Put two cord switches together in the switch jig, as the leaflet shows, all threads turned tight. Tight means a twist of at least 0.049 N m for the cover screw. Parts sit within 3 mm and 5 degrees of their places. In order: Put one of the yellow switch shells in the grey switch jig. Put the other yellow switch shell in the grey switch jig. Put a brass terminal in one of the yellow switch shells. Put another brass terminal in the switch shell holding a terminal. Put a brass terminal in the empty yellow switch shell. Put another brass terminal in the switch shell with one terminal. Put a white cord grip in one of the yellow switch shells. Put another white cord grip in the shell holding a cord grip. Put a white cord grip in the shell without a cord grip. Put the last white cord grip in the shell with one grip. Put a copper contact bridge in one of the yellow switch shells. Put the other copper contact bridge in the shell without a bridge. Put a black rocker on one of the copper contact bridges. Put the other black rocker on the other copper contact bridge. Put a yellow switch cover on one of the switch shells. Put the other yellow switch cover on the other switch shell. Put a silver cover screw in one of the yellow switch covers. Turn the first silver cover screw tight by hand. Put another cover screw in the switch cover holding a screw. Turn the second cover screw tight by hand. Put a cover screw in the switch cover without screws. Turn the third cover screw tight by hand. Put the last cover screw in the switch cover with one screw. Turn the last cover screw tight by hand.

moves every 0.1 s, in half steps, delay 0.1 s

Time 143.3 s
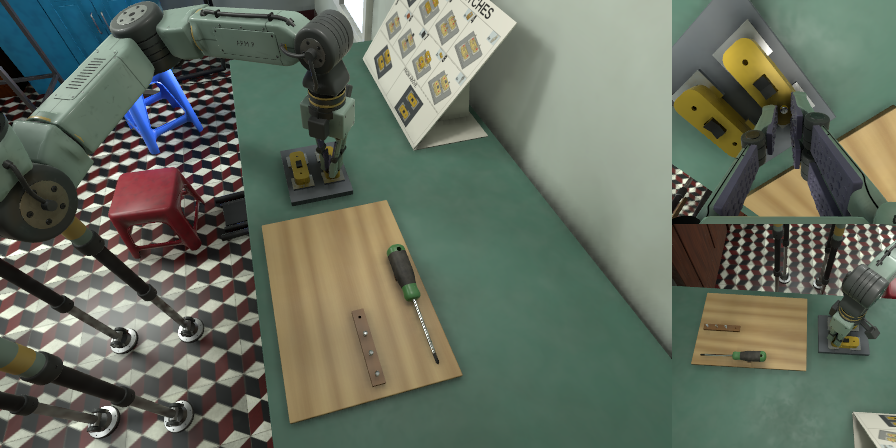C555 R494624377500600500598500478012e411575411

R506498501500390500488e505480495
R502500500500472500500
R496500499500562500500e498506502
R494500499500616500500
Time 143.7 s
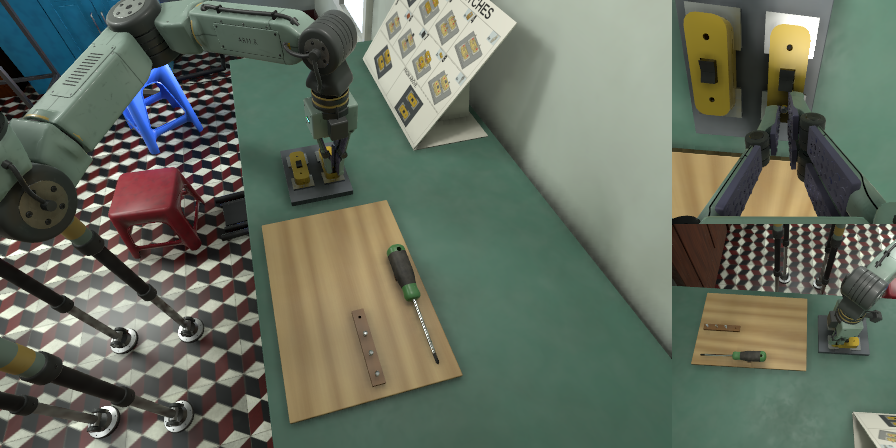C555 R495624378500600500597500523007e411574411

R494500501500624500500e497518504
R493500503500626500500
R493500503500612500510e495512503
R498500502500528500506
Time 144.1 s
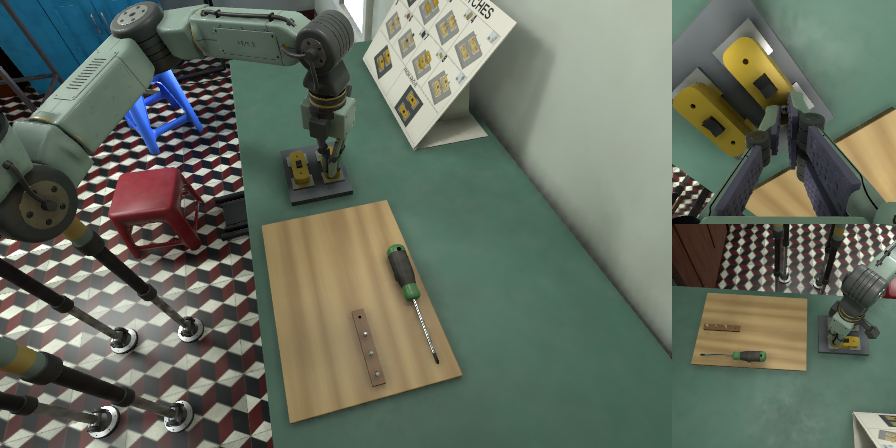C555 R493624378500600500581500441006e410578411

R502500498500438500500
R507500497500386500500e503482496
R507500497500376502500
R506500499500374500500e503474494
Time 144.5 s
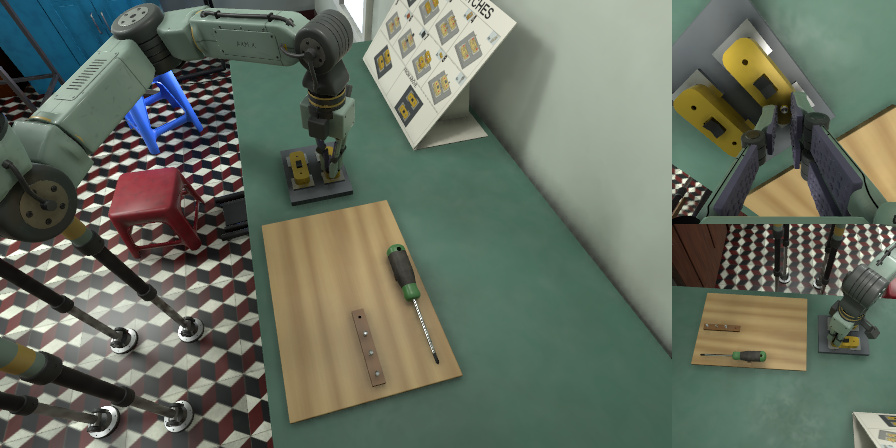C555 R494624378500600500597500477012e411575411

R506500501500388500488
R502500502500466500500
R498500500500552500500e500510502
R494500499500602500500
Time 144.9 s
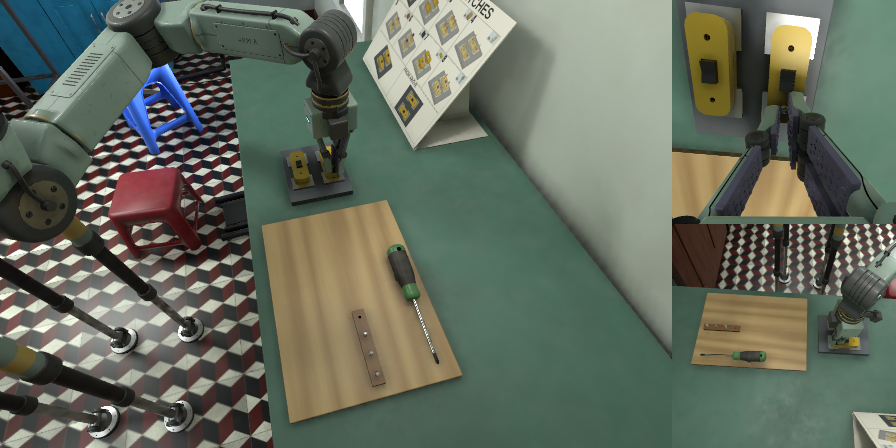C555 R495624378500600500597500525006e411574411

R494500499500614500500e497516504
R494500501500618500500
R495500503500608500500e495512503
R498500502500568500500
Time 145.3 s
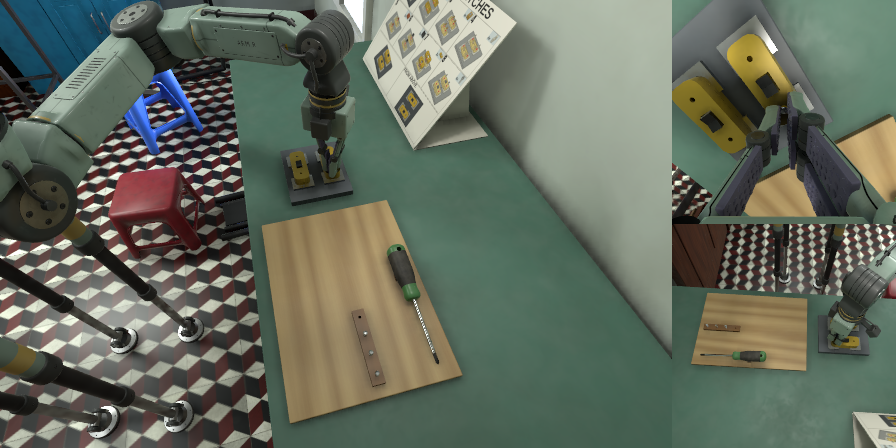C555 R494624378500600500586500449006e411577411

hold
R500500500
R500500500500500500500
hold
R500500500500494500510
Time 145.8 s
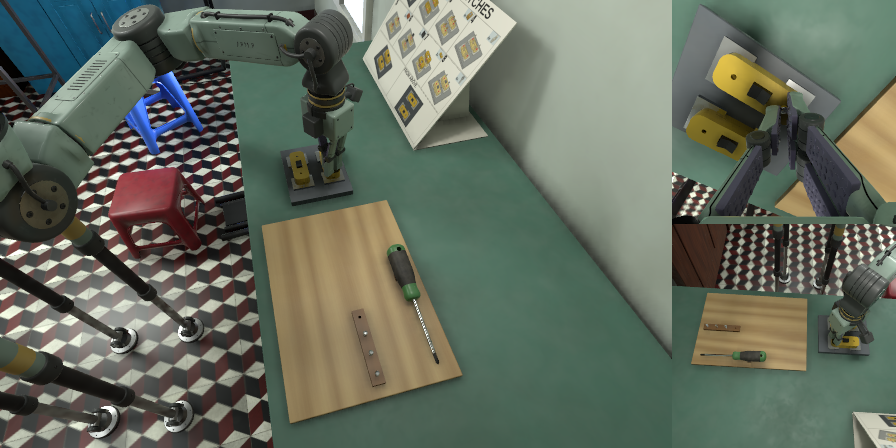C555 R493624378500600500573500432005e411577411

R500500498500456500506
R504500499500414500500e500486498
R507500497500392500500
R506500499500388500500e503482496
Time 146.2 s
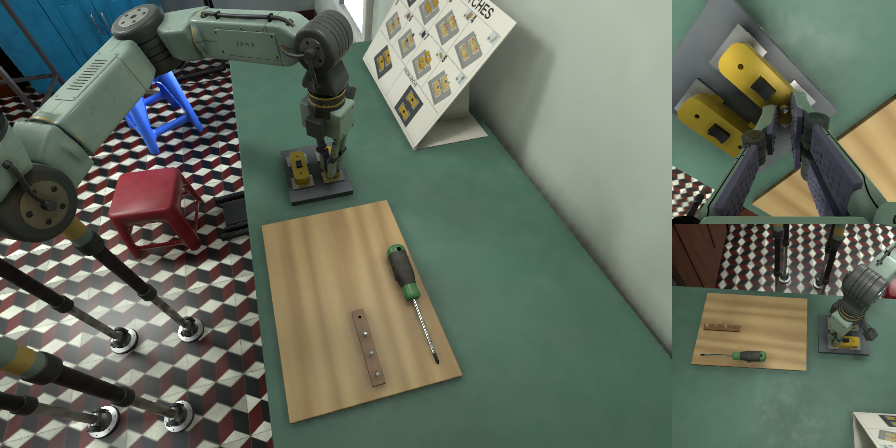C555 R494624378500600500594500465012e411575411

R506500499500386500500e501480496
R506500501500400500488
R502500500500478500500e502496498
R496500499500566500500
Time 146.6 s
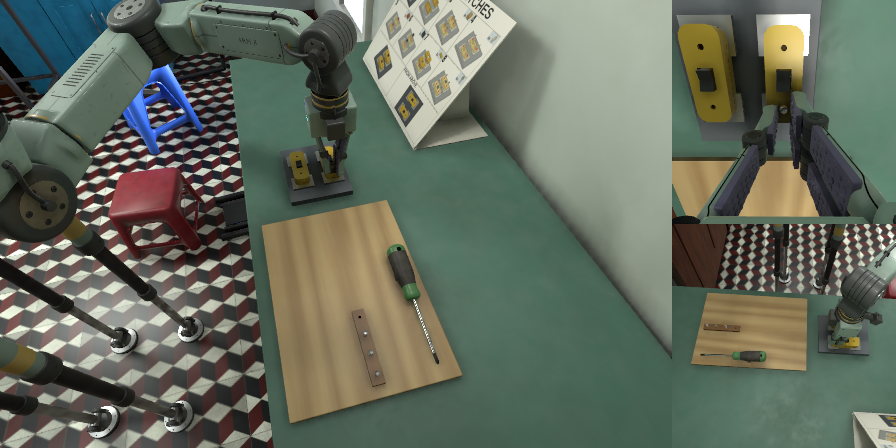C555 R495624378500600500594500535007e411573410

R494500499500614500500e495518505
R492500501500626500500
R493500503500628500500e497518504
R495500503500610500510
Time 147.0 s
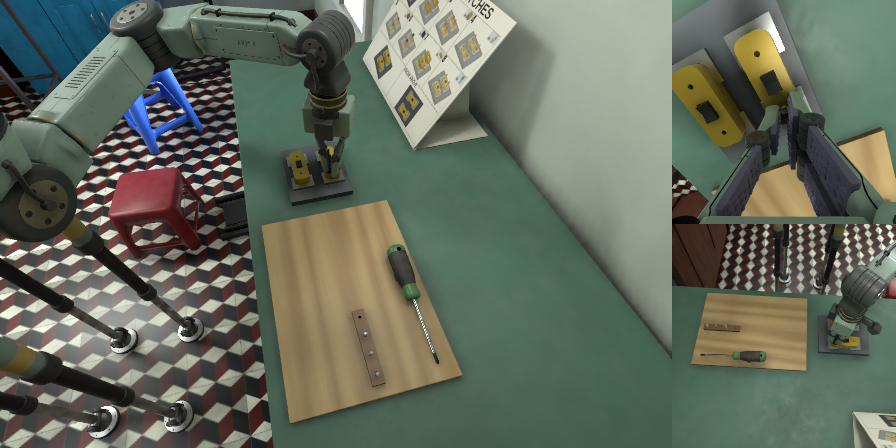C555 R494624378500600500591500459006e411577411

R498500502500526500506e500500500
R502500498500436500500
R507500497500386500500e503480496
R507500497500374500500
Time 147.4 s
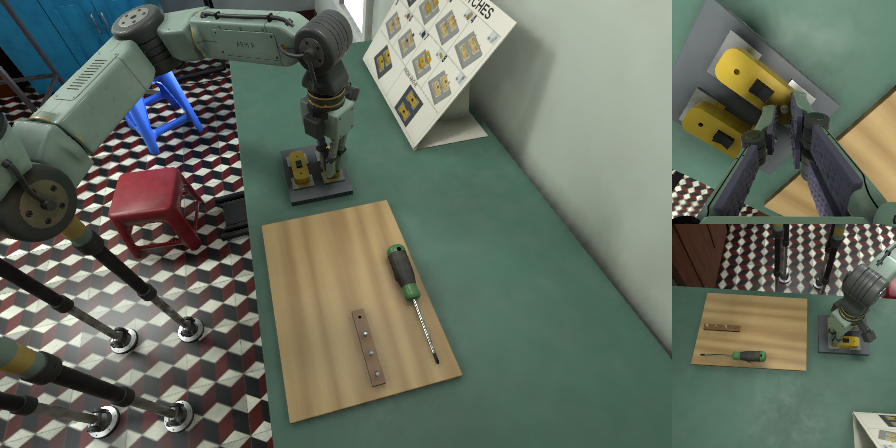C555 R494624378500600500590500457012e411576411

R506500499500372500500e503476494
R506500501498388500488
R502500500500472500500e500492498
R498500500500564500500
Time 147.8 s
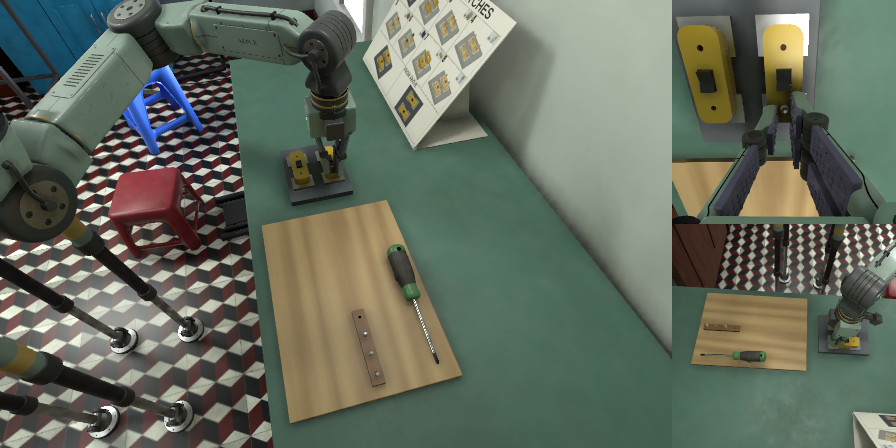C555 R495624378500600500594500534007e411573410

R494500499500614500500e497514504
R494500501500626500500
R493500503500624500500e497518504
R493500503500608500510
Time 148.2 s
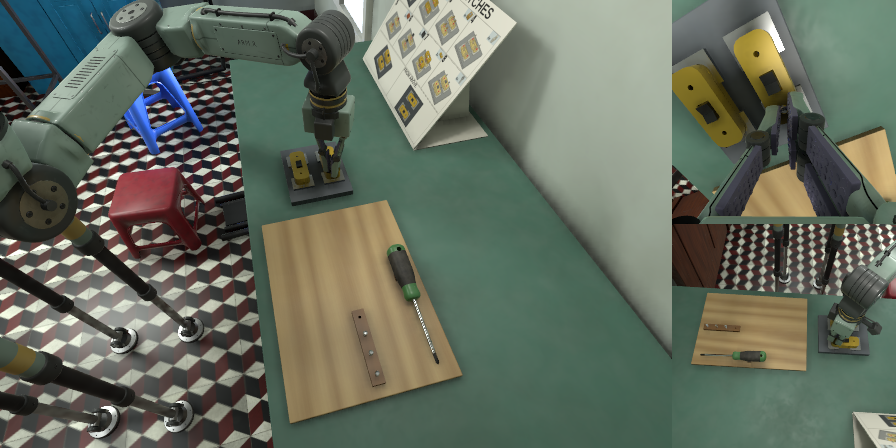C555 R494624378500600500591500459006e411577411

R498500502500528500506
R502500498500438500500e500486498
R507500497500386500500
R507498497500376500500e505476495
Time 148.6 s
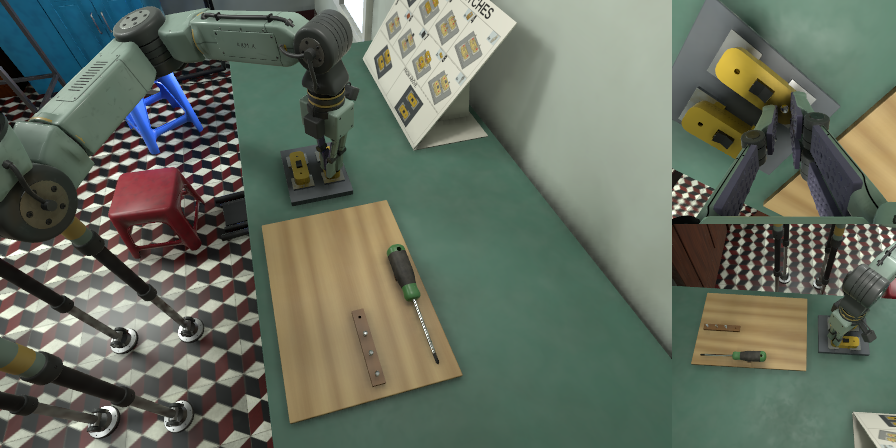C555 R494624378500600500591500458012e411576411

R506500499500376500500
R506500501500390500488e501480496
R502500500500472500500
R498500500500564500500e500510502
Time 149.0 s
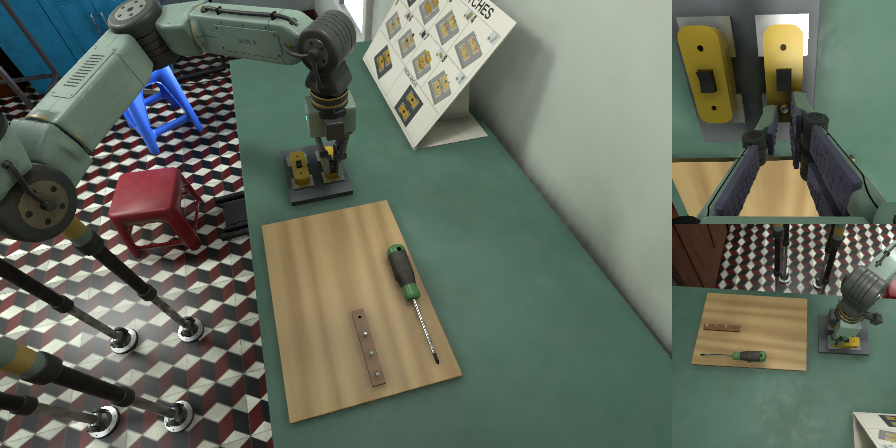C555 R495624378500600500594500534007e411573410

R494500499500616500500
R492500501500626500500e497518504
R493500503500624500500e495514503
R495500503500610500510
